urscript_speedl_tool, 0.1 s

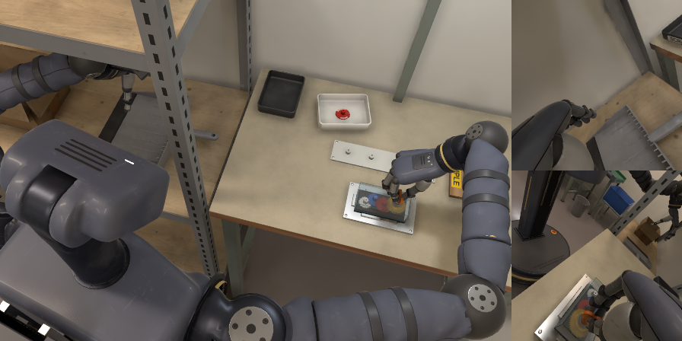R 308 906 502, 0 100 0, -100 0 10, 0, tips 15 39 124, 24 53 125, 6 55 125, -10 43 56, -22 42 51. L -289 882 784, 0 100 0, -28 0 -96, 96, tips 15 12 123, 21 -106 124, 4 -106 125, -13 -107 122, -28 -104 102. Camera 982, 0 85 53, 100 0 0

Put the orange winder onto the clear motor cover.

speedl(in_tool([-0.008, -0.005, 0.000, 0.01, 0.00, 1.22]), a=5) # right
rq_move(255) # right
set_thumb([0.000, 0.000, 0.000]) # right
set_index([0.000, 0.000, 0.000]) # right
set_middle([0.000, 0.000, 0.000]) # right
set_ring([0.000, 0.000, 0.000]) # right
set_little([0.000, 0.000, 0.000]) # right
speedl(in_tool([0.000, 0.000, 0.000, 0.00, 0.00, 0.00]), a=5) # left
rq_move(0) # left
set_thumb([0.000, 0.000, 0.000]) # left
set_index([0.000, 0.000, 0.000]) # left
set_middle([0.000, 0.000, 0.000]) # left
set_ring([0.000, 0.000, 0.000]) # left
set_little([0.000, 0.000, 0.000]) # left
